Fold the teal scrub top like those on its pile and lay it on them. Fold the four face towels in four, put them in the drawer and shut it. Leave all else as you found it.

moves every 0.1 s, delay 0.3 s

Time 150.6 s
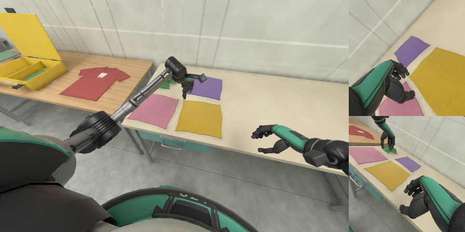C552 R572601297457589516505485599036t515522624i521572625m504572625r488573621l472575609e621536191 L513606366500600500454500411045t515483625i521423625m504423625r487422621l473420609e437581294 E514549

R473462536490519550500e504507529 L500500500
R477458539488521555500e503512528 Le498500503
R483455542486521559500e501516528
R492454545483522566500e499518530
R503459546481522569500e497521529
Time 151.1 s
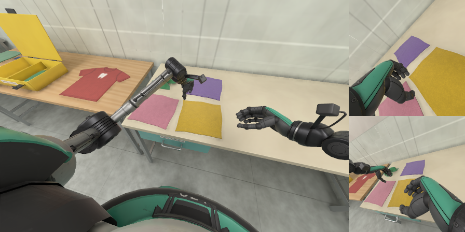C552 R555579315409530529537521591036t515522624i521572625m504572625r488573621l472575609e624538205 L513606366500600500454500411045t515483625i521423625m504423625r487422621l473420609e436581294 E514549

R514468545480522570500e495523527
R523480544478522573500e492526526
R529495541478521575500
R532510536478522576500
R532525529477522576500e485531519
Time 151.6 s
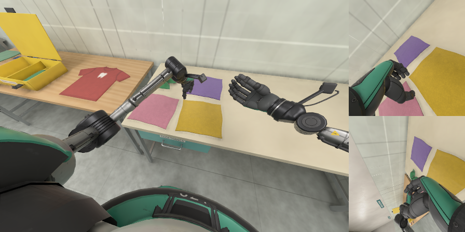C552 R558558338443449564504576565036t515522624i521572625m504572625r488573621l472575609e622550221 L513605366500600500454500411045t515483625i521423625m504423625r487422621l473420609e436580295 E514549

R530537523478523576500
R525545518479526576500
R518544514481529573500
R509539512484532568500
R500533509485532561500
